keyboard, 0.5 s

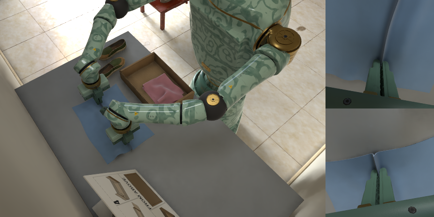R -250 912 596, 0 100 -1, 81 0 59, 2. L -123 912 415, 0 100 0, 80 0 60, 2. Base. Camera 926, 2 85 52, 100 -2 0

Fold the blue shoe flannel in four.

R> a2 r31 l1 L> r32 z2
